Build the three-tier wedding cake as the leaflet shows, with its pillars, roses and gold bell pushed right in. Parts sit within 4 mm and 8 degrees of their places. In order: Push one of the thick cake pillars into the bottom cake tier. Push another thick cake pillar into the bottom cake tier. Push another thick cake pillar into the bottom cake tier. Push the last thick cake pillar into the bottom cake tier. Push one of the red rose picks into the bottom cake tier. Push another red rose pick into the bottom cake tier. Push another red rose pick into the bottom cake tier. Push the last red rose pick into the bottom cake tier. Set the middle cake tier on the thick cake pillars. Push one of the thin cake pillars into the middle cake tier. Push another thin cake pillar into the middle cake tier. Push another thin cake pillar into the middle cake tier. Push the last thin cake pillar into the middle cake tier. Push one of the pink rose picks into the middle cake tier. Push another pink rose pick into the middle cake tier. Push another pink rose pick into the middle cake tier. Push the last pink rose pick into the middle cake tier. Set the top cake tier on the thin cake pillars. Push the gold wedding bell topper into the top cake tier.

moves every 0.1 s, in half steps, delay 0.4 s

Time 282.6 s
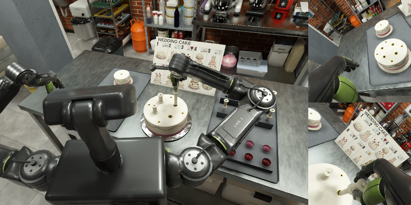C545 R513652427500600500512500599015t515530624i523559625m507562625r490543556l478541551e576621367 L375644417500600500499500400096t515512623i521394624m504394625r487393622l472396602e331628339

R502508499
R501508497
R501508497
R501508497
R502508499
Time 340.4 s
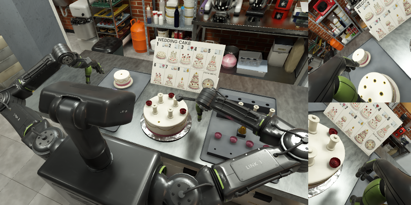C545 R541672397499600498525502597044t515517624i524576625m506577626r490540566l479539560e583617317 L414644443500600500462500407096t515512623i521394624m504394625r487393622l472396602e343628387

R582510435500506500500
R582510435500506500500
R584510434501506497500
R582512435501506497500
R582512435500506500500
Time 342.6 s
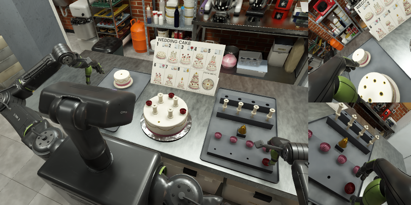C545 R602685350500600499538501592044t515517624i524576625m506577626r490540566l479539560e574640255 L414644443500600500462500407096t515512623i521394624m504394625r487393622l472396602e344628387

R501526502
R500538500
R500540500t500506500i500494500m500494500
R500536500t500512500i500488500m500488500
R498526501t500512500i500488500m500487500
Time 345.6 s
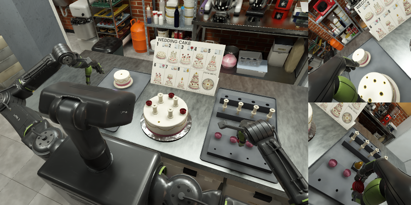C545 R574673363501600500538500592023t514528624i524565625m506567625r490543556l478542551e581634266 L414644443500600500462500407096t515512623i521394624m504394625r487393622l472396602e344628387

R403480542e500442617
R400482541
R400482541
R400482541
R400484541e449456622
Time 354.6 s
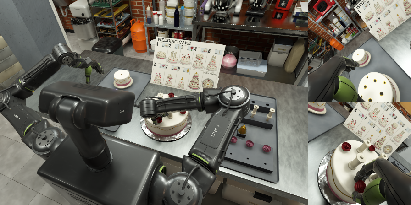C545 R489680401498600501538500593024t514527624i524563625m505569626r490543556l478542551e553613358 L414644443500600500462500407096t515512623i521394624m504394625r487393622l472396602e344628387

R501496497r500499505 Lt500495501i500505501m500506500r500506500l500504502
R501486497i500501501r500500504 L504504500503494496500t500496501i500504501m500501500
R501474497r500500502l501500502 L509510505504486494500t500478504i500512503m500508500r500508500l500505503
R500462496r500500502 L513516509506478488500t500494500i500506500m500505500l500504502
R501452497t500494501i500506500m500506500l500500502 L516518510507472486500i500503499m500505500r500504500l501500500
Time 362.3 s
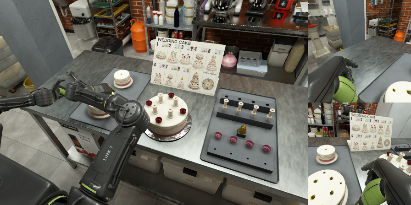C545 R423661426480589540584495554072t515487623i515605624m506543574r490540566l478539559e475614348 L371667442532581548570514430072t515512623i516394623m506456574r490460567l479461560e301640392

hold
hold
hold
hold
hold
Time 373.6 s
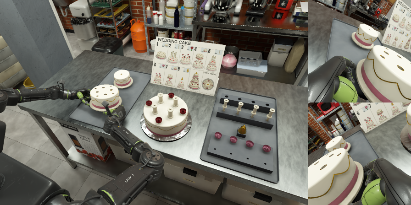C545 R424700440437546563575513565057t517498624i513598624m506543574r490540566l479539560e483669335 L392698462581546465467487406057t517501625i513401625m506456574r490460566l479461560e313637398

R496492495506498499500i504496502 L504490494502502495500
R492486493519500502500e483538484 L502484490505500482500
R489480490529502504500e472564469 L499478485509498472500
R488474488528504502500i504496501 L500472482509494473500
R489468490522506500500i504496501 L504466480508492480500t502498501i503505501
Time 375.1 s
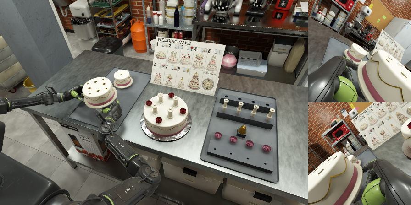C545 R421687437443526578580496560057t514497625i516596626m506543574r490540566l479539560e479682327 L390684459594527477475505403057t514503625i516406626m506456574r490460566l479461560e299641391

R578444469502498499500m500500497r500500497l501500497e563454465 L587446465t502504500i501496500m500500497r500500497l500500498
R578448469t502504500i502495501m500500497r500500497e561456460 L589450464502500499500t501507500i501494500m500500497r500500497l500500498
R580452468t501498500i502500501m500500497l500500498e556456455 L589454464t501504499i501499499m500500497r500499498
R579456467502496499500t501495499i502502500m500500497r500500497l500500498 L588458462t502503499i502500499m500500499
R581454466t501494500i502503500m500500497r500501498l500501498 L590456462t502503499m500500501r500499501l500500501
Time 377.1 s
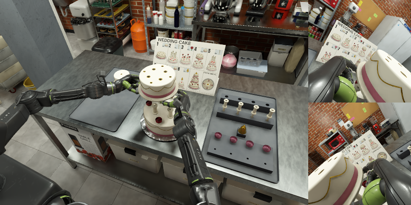C545 R507652408440526576578496563052t514502625i513593625m506544569r490541561l479540555e520641280 L476650429594526478476505403046t514495625i514412625m506456571r490459563l479461557e350645402

Rt502499500r500500501 L497508495r500501501
R495500498i502500501m500500501 L498500496
Rl500500501
R495496498
Rt501503500i502495501
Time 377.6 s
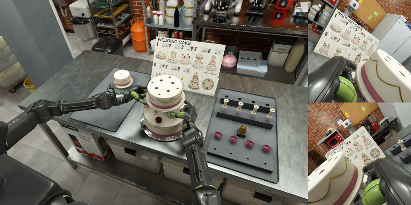C545 R513665406439526575577496563054t513500625i513595625m506544571r490541564l479539557e519646279 L482663427594526478476505403054t513500625i513406625m506456572r490459564l479461558e356656399

R494498501497498499500t501508501i502490501m500500498r500500498l500501498 L496498497500498500500
R493500503t501511501i502488501m500500497r500500497l501500497 L495500498498498501500
R493500503497498499500t501507501i502492501m500500497l501501497 L496502500496498502500
R490502502t502500500i502498501m500500497r500500497l501501498 L496500500t502494500i502508500
R492500502500498500500t502496499i502502500m500500497l500500498 L497500499t502500500i502500500
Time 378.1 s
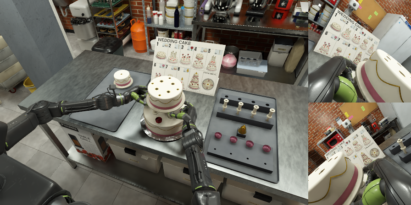C545 R513667406439526575577496563053t514501625i513594626m506544572r490541564l479539558e519646279 L482665427594526479477505403054t513500625i513406625m506456572r490460565l479461558e356657399

R492500502t501495499i502502500r500501498l500500498 L496500497t502495500i502507501
R492498502500498500500t501495500i502503500r500501500l500500499 L496500495500498500500
R490498498499498498500t501496500m500500502r500500501l500500501
R489496496499500498500t501497500i502501500m500500503r500500502l500500502 L496496495502502499500
R490498494502502499500i502501500m500500503r500500502l500500503 L497494495502504499500
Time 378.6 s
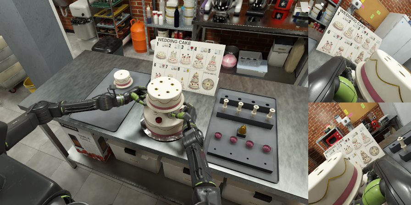C545 R513668407438527574576498564046t514506625i513590626m506544567r490541560l479540554e520643281 L481666428594526479478503403053t513500624i513406625m506456572r490460565l479461558e356657399

R496500495502500499500m500500502r500500502 L502496495
R499498498 L502496495500498500500
R499498503499498498500t501499500m500500501r500499501l501499501 L501498497
R494498505m500500501r500499501 L498498501
R488498503t501499500m500500501r500500501 L495498503503504501500
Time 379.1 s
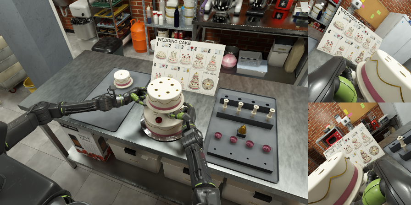C545 R512669407439527574577498564053t514501625i513594625m506543570r490541562l478540556e520644281 L481667428594526479478503403048t513496624i513410625m506456572r490460565l479461558e355658398

R486500498502502499500 L494498501
R488498494502500499500t501501500i502497501 L495494494
R495498494t501503500i502496501m500500499r500500499l500501499 L496496486500498500500
R497492495i502495501m500500498r500500498l500501498 L499496489
R498496496m500500497r500500497 L502496495
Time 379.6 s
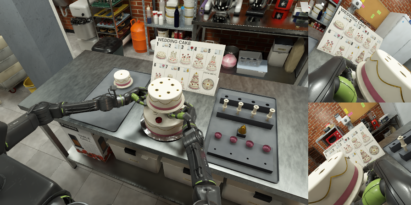C545 R513669407438527574576498565054t513500625i513595625m506543571r490540564l479539558e520642282 L481668428594527480478503403048t513496624i513411625m506456572r490460565l479461558e356658398

R496496500t501500500i502498500 L502496499502504499500
R494498501i502499500r499500500 L499496503
R491498500t501499500i502500500m500500501l500500501 L496496500
Rm500500502r500500502 L494496496500498500500
R493498499t502498500 L496498495
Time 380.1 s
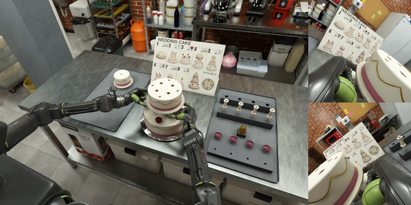C545 R513670407438527574576498565051t513502625i513593626m506544569r490541561l479540556e520643281 L482668427594527480479503402048t513496624i513411625m506456572r490460565l479461558e356659398

R495502498i502500501m500500502l501499501 L497500495
R495508498r500500501 L498508496
R495510498 L498510496
Rt501502500i502496500m500500501r500500501l500500501 L498508496500502500500t501504500i501496500
R495506498t500498500i501500500m500500503r500500502l500500502 Lt501506500i501494500
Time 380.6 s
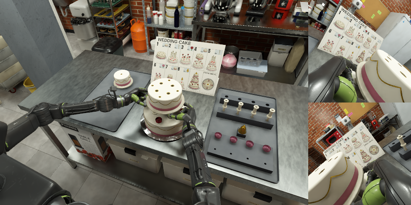C545 R513670407438527574576498565053t514500625i513594625m506543570r490541563l478540557e519644281 L481669428594527480479503402048t513496624i513411625m506456572r490460565l479461558e356659398

L497502499t500506500i501492500m500500502r500500501l500500501
Ri500503500r500500502 L496502500i500496500
Li500499500l500500501
hold
R495498498 L496498500
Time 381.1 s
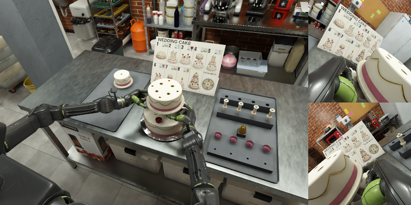C545 R512672407438527574576497565053t515500625i515593626m506543573r490540564l479539558e519646282 L482670427594527479478503403052t515499624i515408626m506456572r490460565l479461558e356661397

R493498499 L492498502
L492498502
hold
hold
R499498494 L489498501
R505498487 L483498501
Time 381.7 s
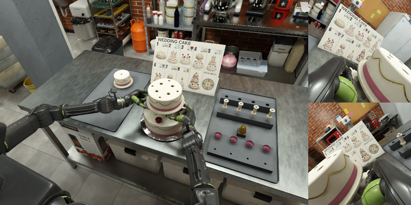C545 R512673407438527574576497565057t515498625i515596626m506543574r490540566l479539559e519647282 L481671428594527479478503403057t515502624i515404626m506456574r490460566l478461559e356661397

R512496479 L471496505
R518494472 L462494505e470492507
R524490466 L455490508e460488508
R527484463 L451484508e458484509
R528474460 L449476509e457474512
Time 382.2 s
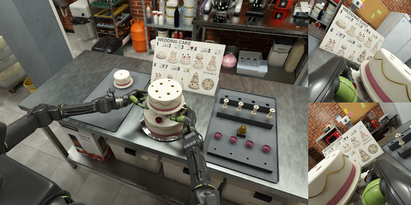C545 R513673405438527574576497565057t515498625i515596626m506543574r490540566l479539559e519646281 L479671428594527480478503403057t515502624i515404626m506456574r490460566l478461559e354661398

R525466464 L453468509
R520466473 L463466506
R513472481 L476470505
R505482491 L487482502
hold
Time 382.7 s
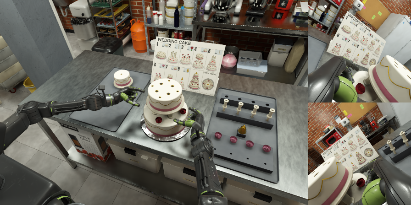C545 R521669396438527574576497565057t515498625i515596626m506543574r490540566l479539559e520637274 L467667431594527480478503402057t515502624i515404626m506456574r490460566l478461559e343658400

L497498499
hold
hold
hold
L496496497
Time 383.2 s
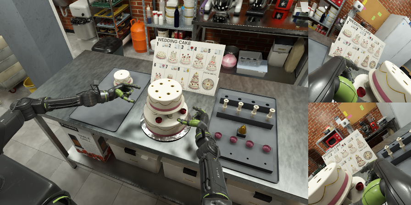C545 R524664393438527574576498565057t515498625i515596626m506543574r490540566l479539559e520632271 L463662432594527479478503403057t515502624i515404626m506456574r490460566l478461559e338653401

R495496498 L498496496
hold
R497496499
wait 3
Rt500498500i502503500m500501512
Rt500494500i505506500m499510532
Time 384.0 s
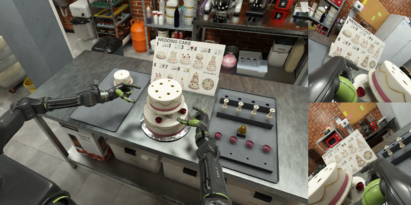C545 R524664393438527574576497565057t515498625i515596626m506543574r490540566l479539559e520632271 L463662431594527479478503403057t515502624i515404626m506456574r490460566l478461559e338653401

Rt500492499i506506500m499540546
Rt500493498i506506498m501559535
Rm502549516
Rm501525502
Ri501504499m500508499
hold
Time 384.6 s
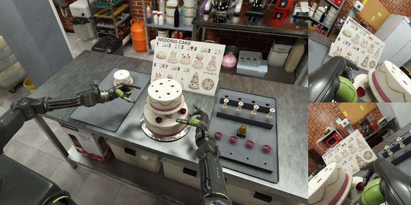C545 R524664393438527574576497565072t515492624i520602625m505556610r490540566l479539559e520632271 L463662431594527479478503403057t515502624i515404626m506456574r490460566l478461559e338653401

hold
hold
hold
hold
hold
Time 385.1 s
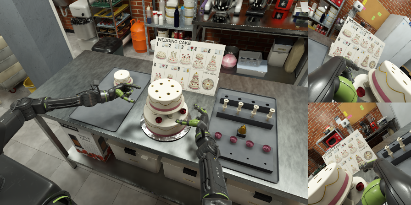C545 R524664393438527574576497565096t515488623i523604625m506606625r490540566l479539559e520632271 L463662431594527479478503403057t515502624i515404626m506456574r490460566l478461559e338653401

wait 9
R506486513499504489500t500508502i500495501m500495500 L477494498502500504500
R516476525499508479500t500518502i500487501m500487500 L453488498502500510500
R519470531499512474500m500487500 L425482500506502517500
R519468531498512472500t500511500i500493499m500488500 L404480499507504523500
R521468530496512473500t500510499i500492499m500488500e501496515 L397478498508504527500e421392491
R523466529493512472500t500511499i500490499m500488500e500482533 L399478497510504531500e431382482
R522470527492512473500t500512500i500489500m500488500e498472534 L402478498509506533500e441388473
R520464528492512473500t500510500i500488500m500489500 L406480498510506535500e446402466
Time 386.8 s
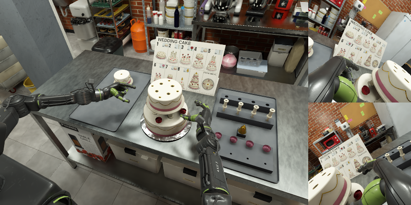C545 R527662397444533576578490562080t515500625i523594627m506597625r490540566l479539559e520631274 L457661431593532480478503403057t515502624i515404626m506456574r490460566l478461559e329646402

R516468525490512474500t500501500i500498500m500499500 L410480496512506534500e455412462
R514466524488510475500t501505499i500497499m500498499r500500498l500500499 L413480495512506534500e457430461
R512468521486508476500t500499500i500499500m500499500r499500500l500500501 L414482497510504535500e457464465
R509468518484508476500t500504500i500496500m500496500r500500499l500500499 L417484497510504535500e457486470
R505472515483506477500t500501501r500500501l500500501 L418484495509506533500
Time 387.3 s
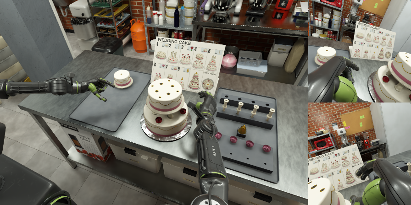C545 R534654406465551579579472554043t515519624i523578625m506576625r490540566l479539559e520625281 L428656431578560481472505404057t515502624i515404626m506456574r490460566l478461559e310619396

R502470514481506478500t500503500i500499500m500499500l501500500e481448534 L418482495510506535500
R500474509480504481500t500508499i500496500m500497500r500500498l501500499e480452532 L418482495510506535500
R496476506478500482500t500502500i500499500m500499500r499500500l501500500e478456528 L416482496510506535500
R493478503476498483500t500497500r500500501l500500501e479462526 L413482495510506535500
R487480502475496485500l500500501e483470524 L412482496512506534500
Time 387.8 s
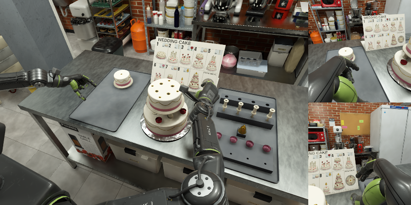C545 R538647411482566573576462552036t515522624i523574625m506573625r490540565l478539559e517612289 L406653430558580485468505405057t515502624i515404626m506456574r490460566l478461559e298610386

R482480500473494486500e485478520 L407482495511506532500
R479482497474492488500e489488519 L403482495509504533500e466528476
R476484496474488488500e494496516 L405484496507504530500
R472486493473486491500e496502515 L414486497508504525500
R469488490474484492500e498506514 L434488496507504519500
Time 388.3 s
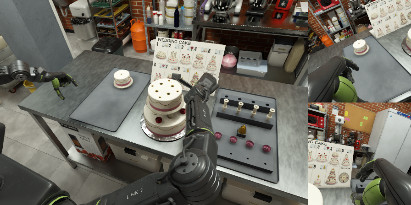C545 R538642413495581559570461560033t515524624i523572625m506571625r490540566l479539560e512601296 L383650429530595491462503407057t515502624i515404626m506456574r490460566l478461559e288610378

R468488489474480492500e498506514 L456492496504502514500
R469486486476478491500 L479494497
R466488485477478493500 L493496499
R465488483478476495500
R465488481479474497500
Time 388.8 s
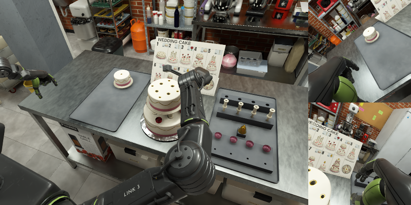C545 R531638412500594535558472577035t515522624i523572625m506571625r490540566l479539560e510600299 L356647429504600499458501409057t515502624i515404626m506456574r490460566l478461559e279617371

R464488480479474497500
R465488481481474498500
R467488482484476499500
R471490481486476498500
R482492486490484498500
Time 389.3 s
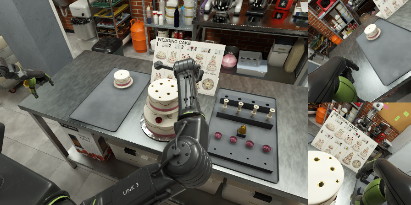C545 R523636408500599516540485591035t515522624i523572625m506571625r490540566l479539560e508599302 L353646429501600500458500409057t515502624i515404626m506456574r490460566l478461559e278618370

hold
hold
hold
hold
hold
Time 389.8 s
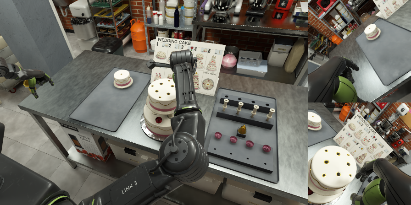C545 R514633403501600500517500599035t515522624i523572625m506571625r490540566l479539560e507598304 L353646429501600500458500409057t515502624i515404626m506456574r490460566l478461559e278618370

R503500496 L503498496
hold
L503498496
hold
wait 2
B503496501
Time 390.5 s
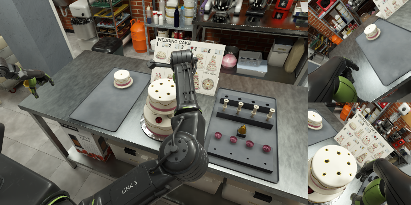C545 R515633403500600499517500599035t515522624i523572625m506571625r490540566l479539560e507598304 L354646429501600500458500409057t515502624i515404626m506456574r490460566l478461559e279618370

R501498497 B509488502
B517479503
B524470503
R513504500 B531461504
B535455506
B539451507
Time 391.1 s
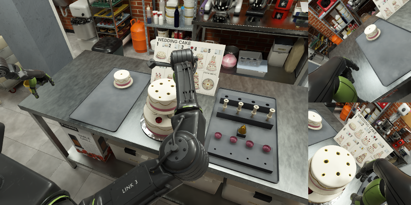C545 R515633403501600500517500599035t515522624i523572625m506571625r490540566l479539560e510598305 L355646429501600500458500409057t515502624i515404626m506456574r490460566l478461559e281618371

B540450507
B540450506
B537453506
B534456506
B531461505
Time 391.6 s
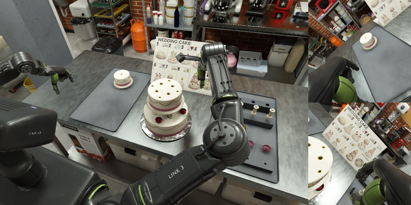C545 R539634411500600499515500599035t515522624i523572625m506571625r490540566l479539560e536598314 L377646434500600500460500409057t515502624i515404626m506456574r490460566l478461559e306617375

B525469504
B517478503
B509488501
hold
hold
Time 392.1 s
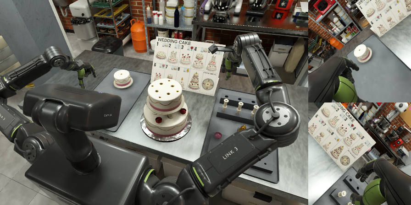C545 R570634423500600500513500599035t515522624i523572625m506571625r490540566l479539560e566598324 L408646442500600500462500408057t515502624i515404626m506456574r490460566l478461559e335618380

hold
hold
hold
hold
hold
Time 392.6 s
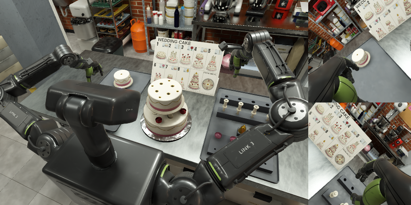C545 R577633425500600500512500599035t515522624i523572625m506571625r490540566l479539560e574597326 L415646444500600500462500407057t515502624i515404626m506456574r490460566l478461559e342619381

hold
hold
hold
R499522498
R499550498
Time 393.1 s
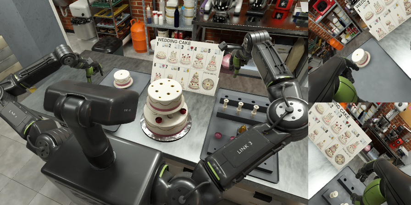C545 R577634426500600499512501599035t515522624i523572625m506571625r490540566l479539560e573598327 L415646444500600500462500407057t515502624i515404626m506456574r490460566l478461559e342618382

R501578497
R501596497e517532494
R501602497e514532498
R501596497503500501500e513532500
R499574498
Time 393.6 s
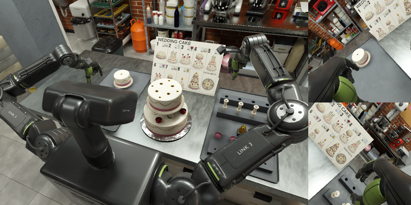C545 R576638426501600499512501599035t515522624i523572625m506571625r490540566l479539560e575600326 L414646444501600500462500407057t515502624i515404626m506456574r490460566l478461559e342618382

R499548498
R501522497
hold
hold
hold
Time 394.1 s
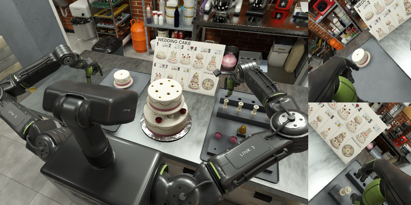C545 R576664426500600500512500599035t515522624i523572625m506571625r490540566l479539560e579608326 L414646444501600500462500407057t515502624i515404626m506456574r490460566l478461559e342618382

hold
R501518497
R504540498
R504554498
R502552499t500504500i500496500m500496500
R501548497e500514509
